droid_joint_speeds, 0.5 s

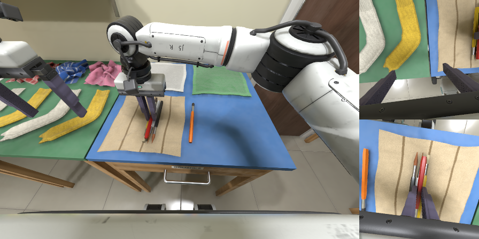R joints 97 -8 -91 70 -83 91 -99, 437 107 827, 0 0 -100, 6 100 0, 13. L joints -19 120 33 114 120 -88 37, 370 340 928, 0 0 -100, 0 -100 0, 128. Torso joints 216. Base. Head 0 52. Camera 146 0 1178, 62 0 -78, 0 -100 0

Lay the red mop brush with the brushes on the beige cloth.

[0.00, 0.00, 0.00, 0.00, 0.00, 0.00, 0.00, 0.78, 0.00, 0.00, 0.00, 0.00, 0.00, 0.00, 0.00, 0.00, 0.000, 0.000, 0.000, 0.000, 0.00, 0.00]
